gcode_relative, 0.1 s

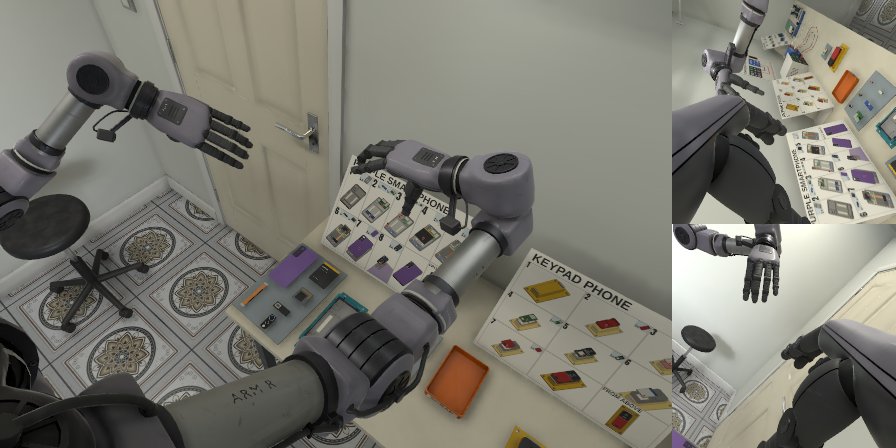R 598 -107 507, 8 48 -87, -8 88 48, 96, tips 15 -12 123, 26 106 124, 5 106 125, -16 106 122, -40 102 103. L 469 190 519, 57 -1 -82, -10 99 -8, 96, tips 15 12 123, 26 -105 124, 5 -106 125, -16 -106 122, -40 -102 103. Base. Camera 142 -369 1021, 50 41 -76, 64 -77 1

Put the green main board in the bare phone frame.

T1 G91 G1 X2.6 Y-10.4 Z-6.3 A-4.3 B1.3 C-2.0 S96.0
